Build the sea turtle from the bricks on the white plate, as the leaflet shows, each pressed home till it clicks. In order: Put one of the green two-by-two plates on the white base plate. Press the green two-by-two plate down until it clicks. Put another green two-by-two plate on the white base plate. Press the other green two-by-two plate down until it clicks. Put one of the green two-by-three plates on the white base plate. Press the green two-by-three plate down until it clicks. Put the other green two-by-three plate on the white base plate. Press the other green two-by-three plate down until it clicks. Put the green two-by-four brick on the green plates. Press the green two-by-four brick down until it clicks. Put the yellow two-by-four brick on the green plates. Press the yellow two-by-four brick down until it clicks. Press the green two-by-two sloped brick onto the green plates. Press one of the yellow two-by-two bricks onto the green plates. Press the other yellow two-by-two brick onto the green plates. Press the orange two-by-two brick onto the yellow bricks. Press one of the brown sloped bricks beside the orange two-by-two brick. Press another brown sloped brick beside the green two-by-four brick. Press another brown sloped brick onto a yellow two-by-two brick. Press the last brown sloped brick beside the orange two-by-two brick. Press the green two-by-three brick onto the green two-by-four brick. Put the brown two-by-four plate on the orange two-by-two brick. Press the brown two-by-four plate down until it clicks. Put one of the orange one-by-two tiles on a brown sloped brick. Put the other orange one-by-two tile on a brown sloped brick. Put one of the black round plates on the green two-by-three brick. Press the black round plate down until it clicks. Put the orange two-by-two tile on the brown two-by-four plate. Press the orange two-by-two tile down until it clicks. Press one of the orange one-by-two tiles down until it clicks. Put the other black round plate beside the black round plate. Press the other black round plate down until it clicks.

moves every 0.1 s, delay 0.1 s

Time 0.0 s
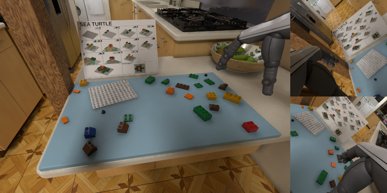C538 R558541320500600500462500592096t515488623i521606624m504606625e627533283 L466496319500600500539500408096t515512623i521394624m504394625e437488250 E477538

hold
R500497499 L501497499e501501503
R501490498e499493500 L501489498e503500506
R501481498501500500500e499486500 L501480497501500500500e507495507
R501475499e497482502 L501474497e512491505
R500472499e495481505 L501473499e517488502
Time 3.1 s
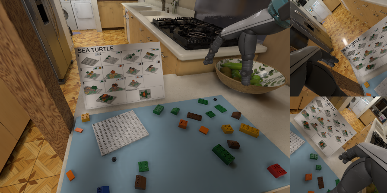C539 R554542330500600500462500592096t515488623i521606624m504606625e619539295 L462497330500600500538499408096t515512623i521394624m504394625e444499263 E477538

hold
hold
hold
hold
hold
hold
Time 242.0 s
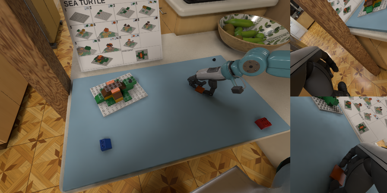C552 R562615347500600500421500562020t516522606i517572607m506544574e628540286 L386585261500600500498500400016t517475607i517431608m507457574e384538165 E476552

Rt500499500i501496500
Rt499496500i500496501
Ri500496501
Ri500496500
Ri501495500
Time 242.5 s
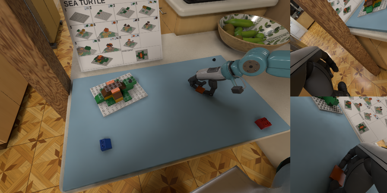C552 R562615347500600500421500562020t516520606i517567608m506544574e628540286 L386585261500600500498500400016t517475607i517431608m507457574e384538165 E476552

Ri501495500
hold
Rt500501500i500499500
Rt500504500i500498499m500500499
Rt500506499i500496498m500500497
Rt501506499i501495498
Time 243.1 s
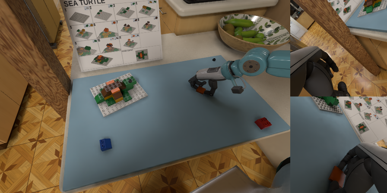C552 R562615347500600500421500562018t516521607i518564607m506544573e628540286 L386585261500600500498500400016t517475607i517431608m507457574e384538165 E476552

R500500500m500500497
R500497501m500500497
R499492501t500503498m500500497
R499487500i501493497m500500497
R500485500
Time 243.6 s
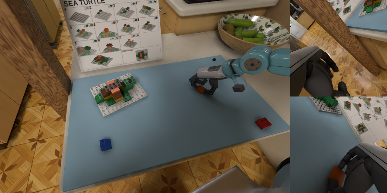C552 R562613346500600500421500562016t518523607i518565608m506544568e628539285 L386585261500600500498500400016t517475607i517431608m507457574e384538165 E476552

R500485500m500500497
R500488500
Rm500500497
hold
hold
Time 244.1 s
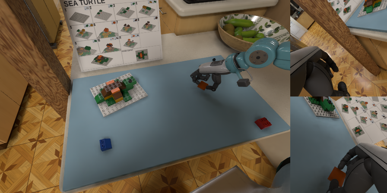C552 R562608346500600500421500562016t517523607i518565608m506544565e629538283 L386585261500600500498500400016t517475607i517431608m507457574e384538165 E476552

R492492500500497501500m500501499
R482484499499493501500
R466482498497486502500
R452483497496480502500
R443486497495477502500e473513541
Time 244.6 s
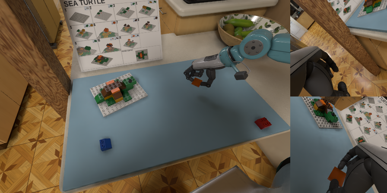C552 R549601346498600496411500546017t517523607i518565608m506545563e625541291 L386585261500600500498500400016t517475607i517431608m507457574e384538165 E476552

R439489497494476502500e464513546
R438491497494475502500
R437493496494475502500
R437494496494475501500
R437495495494475500500
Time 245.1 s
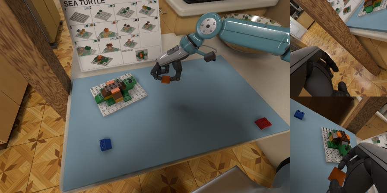C552 R516596343500599485400500502017t517523607i518565608m506545563e600548315 L386585261500600500498500400016t517475607i517431608m507457574e384538165 E476552

R438497496495475500500
R440498496495476500500e425503524
R444499496495478499500e425499516 Le500503500
R449499496496481499500t498503498
R456502497497483498500
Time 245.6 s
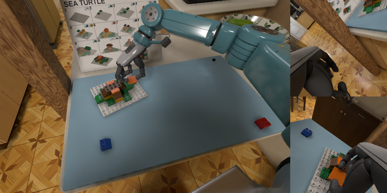C552 R488595341508597477407499463017t517523607i518565608m506545563e569550326 L386585261500600500498500400016t517475607i517431608m507457574e384538166 E476552

R463502498498486498500
R470504498498489498500
R477506499498491499500
R488508499
R496509500
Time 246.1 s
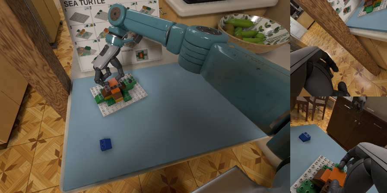C552 R472597340516595475418499443017t516523607i518565608m506545563e537549323 L386585261500600500498500400016t517475607i517431608m507457574e384538166 E476552

R501507501
hold
hold
hold
R501500502495501506500
R502501503491503511500
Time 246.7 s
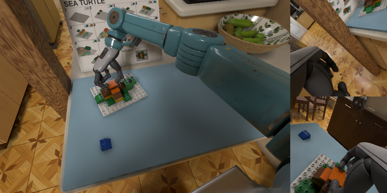C552 R472599340516596475417499444017t516523607i518565608m506545563e535550322 L386585261500600500498500400016t517475607i517431608m507457574e384538165 E476552

R503503502493503509500
R502504501
R500504499
R499504499
R500504500
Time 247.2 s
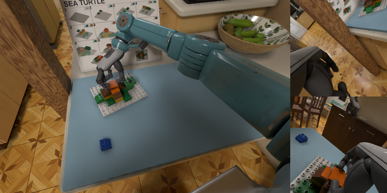C552 R472600340505594467417485447017t516523607i518565608m506545563e537554322 L386585261500600500498500400016t517475607i517431608m507457574e384538166 E476552

R500504500
hold
hold
R500501500499500500500
R500500501498500501500
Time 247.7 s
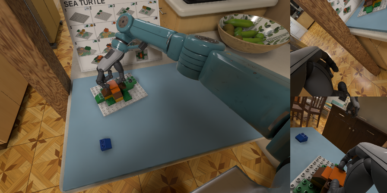C552 R472601340505594467417486447016t517524607i518565608m506545563e537554322 L386585261500600500498500400016t517475607i517431608m507457574e384538166 E476552

R501500501497500502500
R501500501497500502500
R501501501
R500503501
R500504500
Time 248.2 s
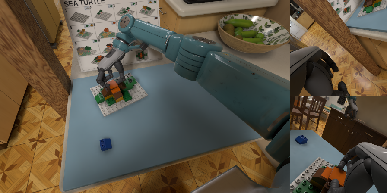C552 R472601340503593463417482447016t517524607i518566609m506545563e535554321 L386585261500600500498500400016t517475607i517431608m507457574e384538166 E476552

R501505500
R501505500499500500500
hold
hold
R500502500500500500500
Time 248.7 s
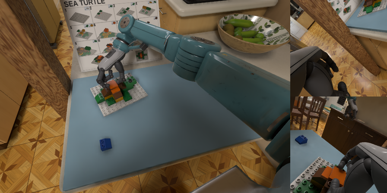C552 R472601341503593463417481447016t517524606i518566609m506545563e534554321 L386585261500600500498500400016t517475607i517431608m507457574e384538166 E476552

R500500500
R500500501497500503500
R501500501495500506500
hold
R500502500
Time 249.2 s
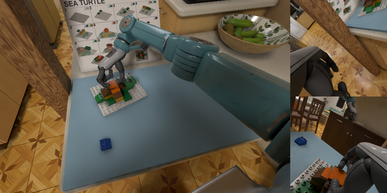C552 R473600341499591459418476448016t517524607i518566609m506545563e533555320 L386585261500600500498500400016t517475607i517431608m507457574e384538166 E476552

R500504500499500500500
R500505500
R500506500
hold
Rt498501500i501491496
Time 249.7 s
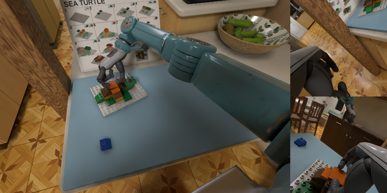C552 R472601341498591459418475448016t517524606i518566609m506545563e531554320 L386585261500600500498500400016t517475607i517431608m507457574e384538166 E476552

hold
hold
R500503500500500500500
R500500500
R500500500500501502500
R500501500499501504500
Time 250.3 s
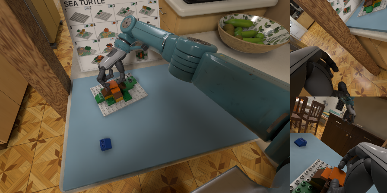C552 R472600340499591459418475448016t517524607i518565609m506545563e532554320 L386585261500600500498500400016t517475607i517431608m507457574e384538166 E476552

R500503500499501503500
R499504500
R499506500
R500507500
R500508500
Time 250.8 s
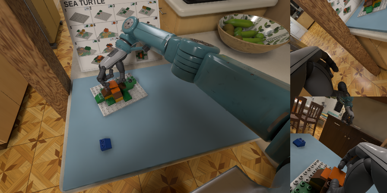C552 R472600341495591459419473449016t517524606i518565609m506545563e533555321 L386585261500600500498500400016t517475607i517431608m507457574e384538166 E476552

hold
hold
R500504500500500500500
R500501500501500500500
R499500500502499501500
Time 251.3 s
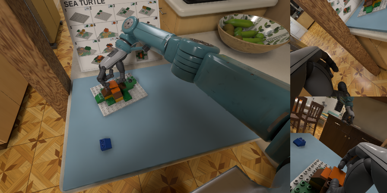C552 R472600341496591459419473448016t518524606i518566609m506545563e533555321 L386585261500600500498500400016t517475607i517431608m507457574e384538166 E476552

R499501499504498501500
R499502499503499501500t496502498i501491495
R499504500
R500506500
R500507500
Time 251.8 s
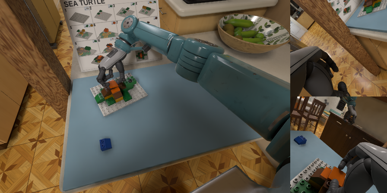C552 R472600341495593463420475446017t518523607i517565608m506545563e536556322 L386585261500600500498500400016t517475607i517431608m507457574e384538166 E476552

R500507500
R500507500
hold
R500507500
hold
hold
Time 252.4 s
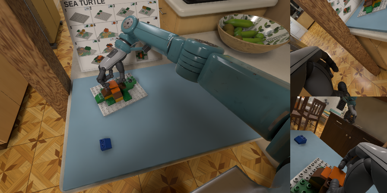C552 R472601341495593463420475446017t518523606i517566608m506545563e537556322 L386585261500600500498500400016t517475607i517431608m507457574e384538166 E476552

R500503500500500500500
R500500500e504497502
R500500500501500503500
R499501500501500506500
R499503499
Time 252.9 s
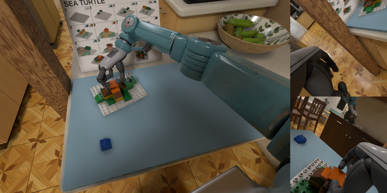C552 R472600341492593465420473446017t517523607i518565608m506545563e540556323 L386585261500600500498500400016t517475607i517431608m507457574e384538166 E476552

R499505499
R499506499
R499507499
R499508499
R499508499
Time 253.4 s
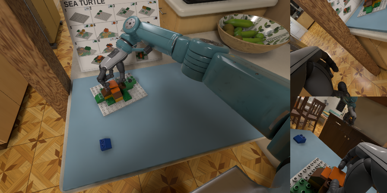C552 R472600341491593465421472446017t517523606i517565608m506545563e540557323 L386585261500600500498500400016t517475607i517431608m507457574e384538166 E476552

hold
R499508499
hold
hold
R499504500500500500500
R500501500
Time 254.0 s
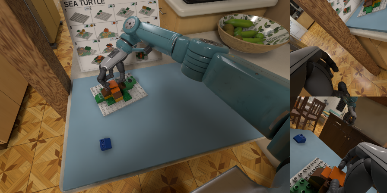C552 R472601341491593465421472446017t517523606i517565608m506545563e540557323 L386585261500600500498500400016t517475607i517431608m507457574e384538166 E476552

R499501500501501501500
R498501499
R498503499
R498505499
R499507499
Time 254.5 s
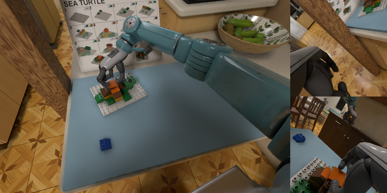C552 R472600341491594467420473446017t517522607i518565608m506545563e542557323 L386585261500600500498500400016t517475607i517431608m507457574e384538166 E476552

R499508499500500500500
hold
R499509499
hold
hold
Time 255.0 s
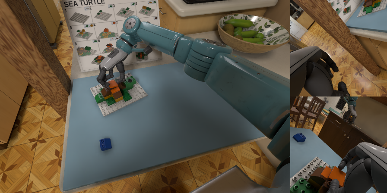C552 R472601341491594467420473446017t517523606i517565608m506545563e542557323 L386585261500600500498500400016t517475607i517431608m507457574e384538166 E476552

R499507499502500497500
R499506499505501493500
R499505499505501492500
R500503499505500493500
R500503500504500494500
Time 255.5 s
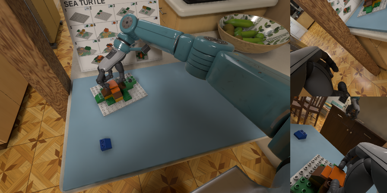C552 R472601341498596473418483446017t516523606i517565608m506545563e543555324 L386585261500600500498500400016t517475607i517431608m507457574e384538166 E476552

R500502500502500496500
R501502501501500498500
R501502501
hold
hold
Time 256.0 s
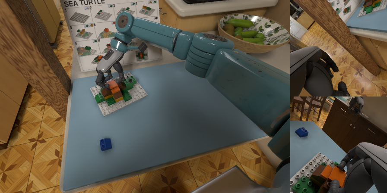C552 R472601341504597476417490445017t516523607i518565607m506545563e542554324 L386585261500600500498500400016t517475607i517431608m507457574e384538166 E476552

R500501501t499501499i501496498
R500500500t501500500i500499500
Rt500499500i500501500
Rt500498500i500502500
Rt499497500i499503500
Rt499495500i499508500m500499503
Ri499508500m500500506
Rt500498499m500500506
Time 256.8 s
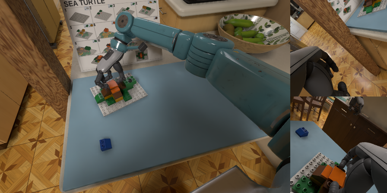C552 R472601341504597476417490445024t515518607i517571607m506544565e542554323 L386585261500600500498500400016t517475607i517431608m507457574e384538165 E476552

Rt501500499m500500506
Rt501501500m500499505
R499499500i500501500m500499504
R498493499501500501500
R496488497503501503500
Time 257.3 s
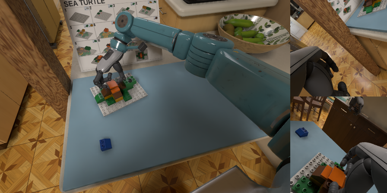C552 R472600340504597477417490445026t516518607i516575607m506543573e543554324 L386585261500600500498500400016t517475607i517431608m507457574e384538165 E476552

R491491494507503506500
R487498490510504509500e525502504
R487503490510503510500
R490505492507502508500
R494506495504501504500
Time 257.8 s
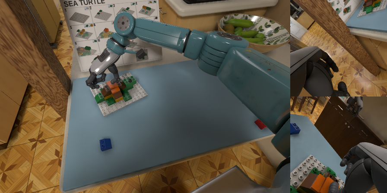C552 R465599337490599492416487448026t516518607i516575607m506543574e552555325 L386585261500600500498500400016t517475607i517431608m507457574e384538165 E476552

R498506499
R501507500500500501500
R501509500
R501511500499500500500
R502513500
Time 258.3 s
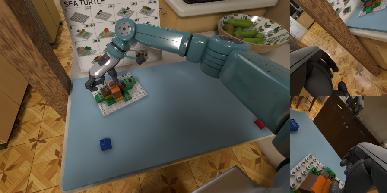C552 R465600337487599493416486448025t516519606i516575607m506543574e553556325 L386585261500600500498500400016t517475607i517431608m507457574e384538166 E476552

R502515499498500500500t500498501
R502517499
R501518499498499500500
Rt501496502
hold
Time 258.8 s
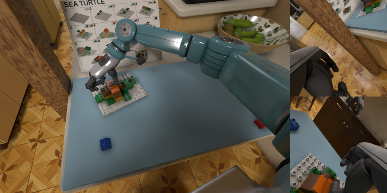C552 R465601337487599494416486448024t515520605i516575607m506543574e553557325 L386585262500600500498500400016t517475607i517431608m507457574e384539166 E476552

hold
R500509500498500500500t502495502
R500500500499500500500
R504497496t502495502
R511496493
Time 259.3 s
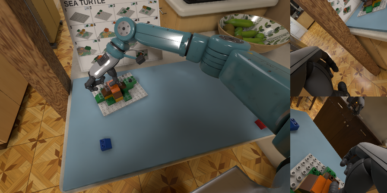C552 R465600336489599494416487448027t517517607i516575607m506543574e553556325 L386585261500600500498500400016t517475607i517431608m507457574e384538165 E476552

R514500491t499500500
R512507491t499502499
R507509494t499503499
R503507498
R501507499
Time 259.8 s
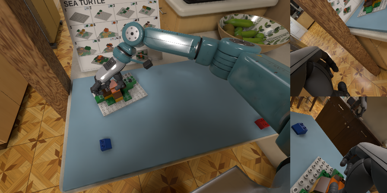C552 R470602333488599493416486448026t516518607i516575607m506543574e561558325 L386585261500600500498500400016t517475607i517431608m507457574e384538165 E476552

R501509499499499499500
R501512499e499502499
R501514499
R501514499498500500500
Rt502499501
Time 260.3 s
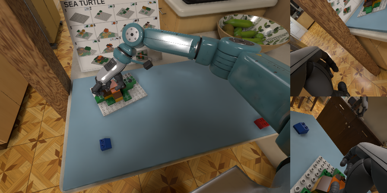C552 R471602333488599494416487448025t515520606i516575607m506543574e560558325 L386585262500600500498500400016t517475607i517431608m507457574e384539166 E476552

R500514499
hold
Rt503498501
Rt503497502
R500513498t502501501i500498500
R499507498t501503501i500495501
R499501499499500500500
R501493501499501501500t502503501i501495500
R509487504500504501500
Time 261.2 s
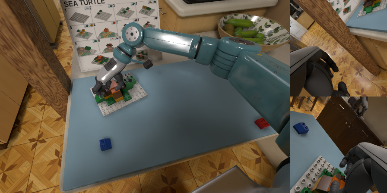C552 R471602333489599494415488448020t516522606i517571608m506543574e561557325 L386585261500600500498500400016t517475607i517431608m507457574e384538165 E476552

R526487512500510500500
R542493520500516499500t500499500e546491497
R551497524500520499500t499502499i500497499m500500499e554491492
R554498525500521499500t500502500i499500500m500500501e553492488
R554499526500521498500t500501500i500498500m500501500e549492485
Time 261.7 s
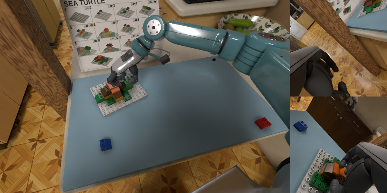C552 R486597340489599496406488467018t517523606i517568607m506543574e578554323 L386585261500600500498500400016t517475607i517431608m507457574e384538165 E476552

R554501526500521498500t500501500i500501500m500500501e545492483
R555501526500521498500i500501500e542492480
R555501526500521498500e537492479
R554501526500521498500e533491479
R554502526500521498500
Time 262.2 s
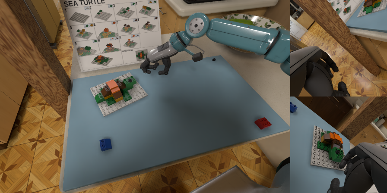C552 R516597354491600501401491505015t517525606i517568607m506543574e602549314 L386585261500600500498500400016t517475607i517431608m507457574e384538165 E476552

R554502526499521498500
R554503526499521498500
R554503527500521498500
R554503527500521498500
R554504526499521498500
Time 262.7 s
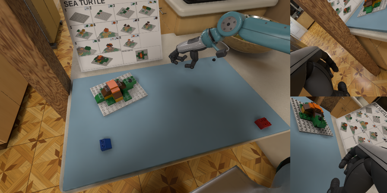C552 R548598369495600503412494546015t517525606i517569607m506543574e616545302 L386585261500600500498500400016t517475607i517431608m507457574e384538165 E476552

R554505526499521498500
R554506526499521498500
R553507526499521498500
R548507524499519499500
R542507521499516499500
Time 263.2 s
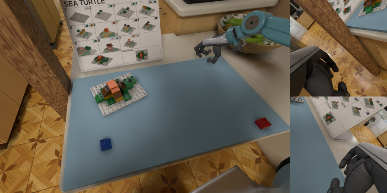C552 R574601382498600501433498574015t517525606i517569607m506543574e619545299 L386585261500600500498500400016t517475607i517431608m507457574e384538165 E476552

R534508517499513499500e497499503
R527508513500511499500
R519508509500508499500
R512509505500505499500
R505506503
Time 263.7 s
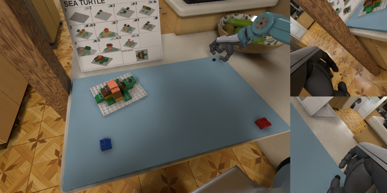C552 R591605390499600500451500587015t517525606i517569607m506543574e617545301 L386585261500600500498500400016t517475607i517431608m507457574e384538165 E476552

hold
hold
hold
R500503506
R501506513
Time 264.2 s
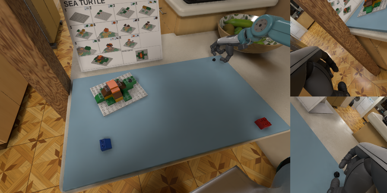C552 R592607391500600500453500588015t517525606i517569607m506543574e617546301 L386585261500600500498500400016t517475607i517431608m507457574e384538165 E476552

R501512516
R501516515
R500517510
R500514504
R500510501500500499500
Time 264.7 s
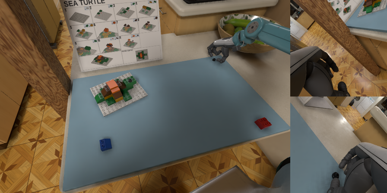C552 R592613397500600500453500588015t517525606i517569607m506543574e610550307 L386585261500600500498500400016t517475607i517431608m507457574e384538165 E476552

R500506500
R500503500
hold
R500501500i500500501
hold
Rt501502500i500498501
Rt501505500i500496500
Ri500495500
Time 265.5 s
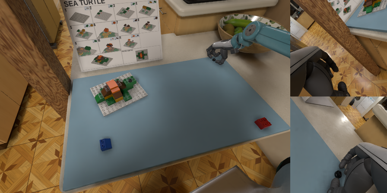C552 R592615398500600500453500588015t517526606i517568607m506543574e609551308 L386585261500600500498500400016t517475607i517431608m507457574e384538166 E476552

hold
Ri501495500
Rt500501500
Rt500502500i501496500
Rt500503500i500496500
